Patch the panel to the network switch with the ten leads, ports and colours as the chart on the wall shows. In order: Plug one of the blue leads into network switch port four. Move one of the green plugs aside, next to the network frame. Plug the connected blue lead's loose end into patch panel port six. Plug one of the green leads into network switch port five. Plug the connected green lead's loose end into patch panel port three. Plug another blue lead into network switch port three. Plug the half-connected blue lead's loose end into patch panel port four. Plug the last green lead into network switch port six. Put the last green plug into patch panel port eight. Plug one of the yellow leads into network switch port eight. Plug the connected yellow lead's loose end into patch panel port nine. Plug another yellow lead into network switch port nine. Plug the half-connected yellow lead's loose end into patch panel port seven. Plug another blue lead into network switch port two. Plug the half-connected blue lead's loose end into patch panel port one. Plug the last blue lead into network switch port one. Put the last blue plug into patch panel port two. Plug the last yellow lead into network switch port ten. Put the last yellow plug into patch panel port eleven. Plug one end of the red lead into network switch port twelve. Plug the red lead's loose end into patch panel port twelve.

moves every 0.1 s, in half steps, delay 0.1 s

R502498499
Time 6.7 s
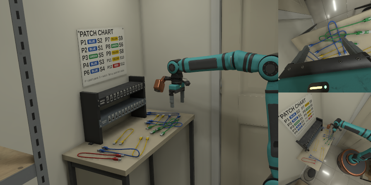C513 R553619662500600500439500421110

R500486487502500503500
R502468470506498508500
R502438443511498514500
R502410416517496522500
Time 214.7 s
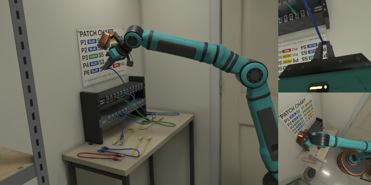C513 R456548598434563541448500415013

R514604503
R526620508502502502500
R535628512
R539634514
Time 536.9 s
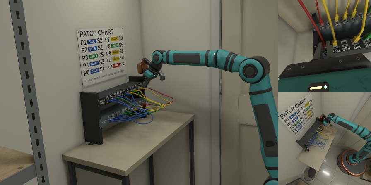C513 R503595688453583529448500415013

R488498507
R489498506
R494498505
R498498501
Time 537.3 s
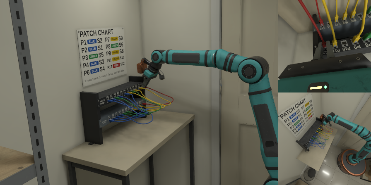C513 R503595688454584528448500415013

hold
hold
hold
R502496499500500500500
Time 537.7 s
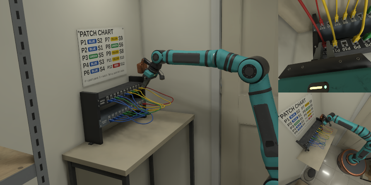C513 R503595688453584528448500415013

hold
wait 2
R503496498500500500500
hold
hold
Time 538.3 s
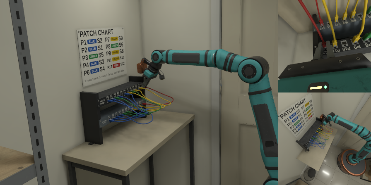C513 R503595688454584528448500415013

hold
R502496499501500502510
R500498500501500502505
R500494500502500503500
R509478493
R525458480502500503500
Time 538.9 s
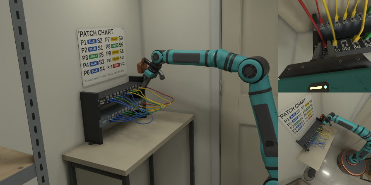C513 R503594688453583529448500415018

R544438453505498506500
R558432422506496511500
R568436389510494515500
R571448363512492521500
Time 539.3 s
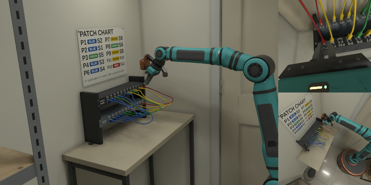C513 R509586681449581530449500414018

R572456351513492523500
R572460344514490525500
R573464342512490526500
R574464342512490526500
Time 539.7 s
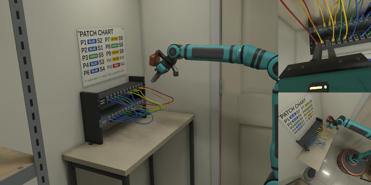C513 R520579658438571533453500412018

R572464345512490526500
R569466354510492525500
R558472375510492520500
R547478403507494517500
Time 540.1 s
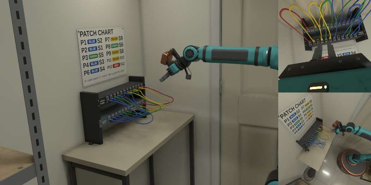C513 R531574634428560534457500410018

R529486441
hold
hold
hold
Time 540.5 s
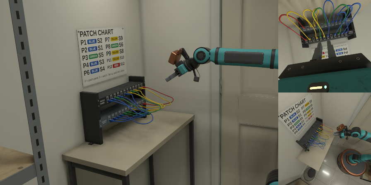C513 R535572625424555534459500409018

R502496496
hold
hold
R502498499
hold
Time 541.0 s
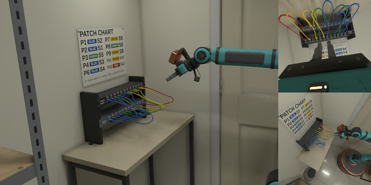C513 R535571624424555534459500409018

hold
hold
hold
hold
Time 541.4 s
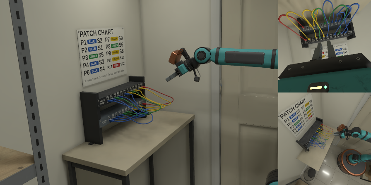C513 R535572624424555534459500409018

hold
hold
hold
hold
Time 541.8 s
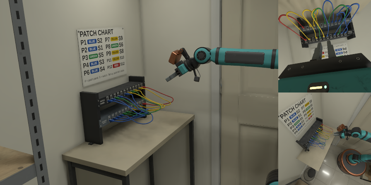C513 R535572624424555534459500409018

done
